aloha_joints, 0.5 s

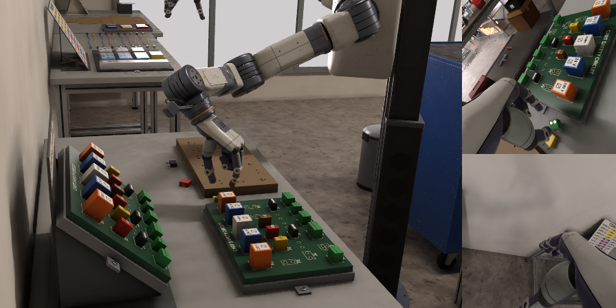R joints 114 27 -97 92 -103 78 -112, 614 -64 327, 0 0 -100, 100 0 0, 96, tips 15 -12 123, 21 106 124, 4 106 125, -13 107 122, -28 104 102. L joints 62 15 76 69 -94 -98 86, 344 673 68, 1 0 -100, 98 -18 1, 17, tips 15 -25 124, 15 -70 126, 6 -44 73, -10 -41 65, -21 -40 58. Torso joints 728. Base. Camera 149 1815 554, 14 -93 -35, -99 -17 4
[1.083, 0.260, 1.322, 1.202, -1.637, -1.703, 1.508, 0.18, 0.015, -0.025, 0.124, 0.015, -0.070, 0.126, 0.006, -0.044, 0.073, -0.010, -0.041, 0.065, -0.021, -0.040, 0.058, 1.987, 0.465, -1.695, 1.611, -1.789, 1.357, -1.959, 1.00, 0.015, -0.012, 0.123, 0.021, 0.106, 0.124, 0.004, 0.106, 0.125, -0.013, 0.107, 0.122, -0.028, 0.104, 0.102, 0.728, 0.000, 0.000, 0.000]

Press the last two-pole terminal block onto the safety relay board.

[1.053, 0.246, 1.338, 1.182, -1.614, -1.679, 1.530, 0.18, 0.015, -0.024, 0.124, 0.015, -0.069, 0.126, 0.006, -0.043, 0.075, -0.010, -0.040, 0.066, -0.021, -0.040, 0.060, 1.987, 0.465, -1.695, 1.611, -1.789, 1.357, -1.959, 1.00, 0.015, -0.012, 0.123, 0.021, 0.106, 0.124, 0.004, 0.106, 0.125, -0.013, 0.107, 0.122, -0.028, 0.104, 0.102, 0.727, 0.000, 0.000, 0.000]
